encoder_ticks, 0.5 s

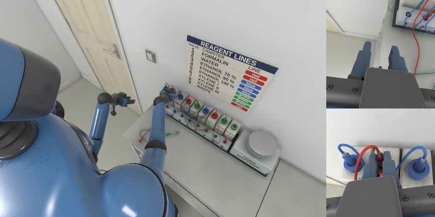R joints -37 35 50 -40 -31 46, 709 165 184, 85 22 -47, 26 -97 0, 12. L joints 26 -12 127 17 -77 -24, 466 329 206, 67 0 -74, 0 -100 0, 33. Torso joints 786. Base. Camera 106 -301 1065, 41 39 -82, 62 -78 -6
1627,2445,2617,1591,1693,2577,12,2341,1912,3499,2247,1173,1778,33,786,0,0,2048

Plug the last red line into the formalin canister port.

1632,2494,2481,1551,1738,2640,0,2340,1922,3486,2246,1171,1779,33,785,0,0,2048
